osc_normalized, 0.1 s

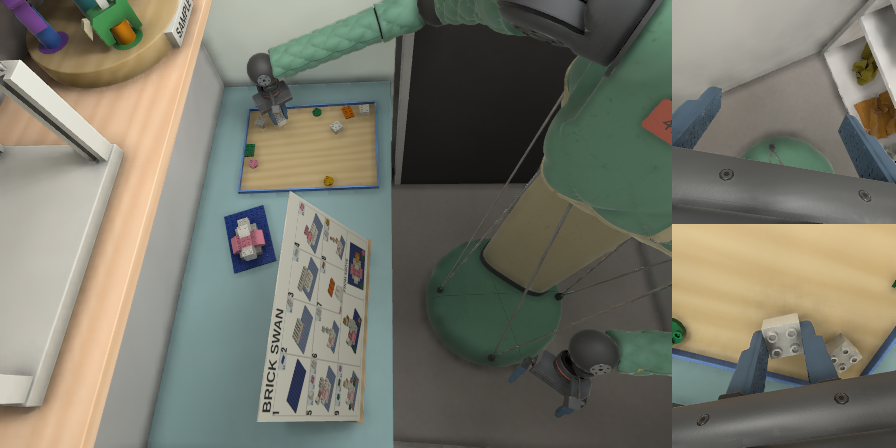R 126 -901 54, 0 -1 -100, 94 -35 0, 30. L 361 144 -11, 50 0 -86, 0 -100 0, 110. Base. Camera 594 -147 1049, -26 -33 -91, -62 77 -11

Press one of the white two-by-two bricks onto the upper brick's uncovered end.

[0.129, 0.061, 0.021, -0.003, 0.007, -0.019, 1.00, 0.000, 0.000, 0.000, 0.000, 0.000, 0.000, -1.00, 0.000, 0.000, 0.000]
